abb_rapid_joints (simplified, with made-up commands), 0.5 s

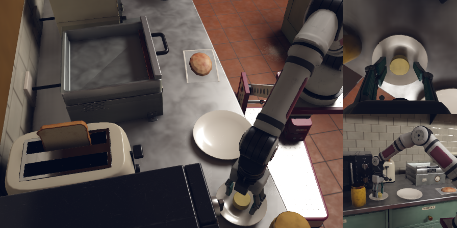R joints 41 41 5 83 -3 56 1, 679 -362 35, 1 1 -100, -59 -81 -1, 67. Torso joints 497. Camera 1100 -552 881, -65 0 -76, 0 100 -1
MoveAbsJ [40.9,40.7,5.3,83.1,-3.4,56.0,1.0], v10, fine, tool0;
g_MoveTo 66.9;
Set_torso [497.3];

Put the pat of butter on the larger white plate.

MoveAbsJ [40.9,40.7,5.3,83.0,-3.4,56.1,1.0], v10, fine, tool0;
g_MoveTo 43.9;
